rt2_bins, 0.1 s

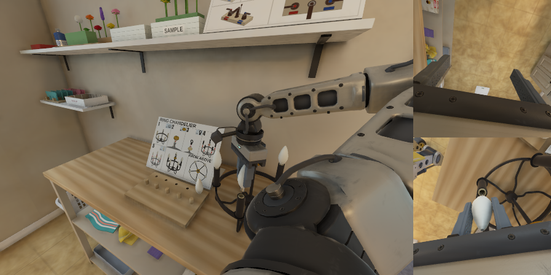R 170 -476 1084, 1 0 -100, 67 -74 0, 33. L 398 66 1327, 0 0 -100, 0 100 0, 110. Base. Head -62 24. Camera 83 -82 1387, 43 -81 -41, -88 -47 0

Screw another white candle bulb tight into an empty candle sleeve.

0 128 128 127 128 129 130 184 128 128 128 128 128 128 0 128 128 128 128 128
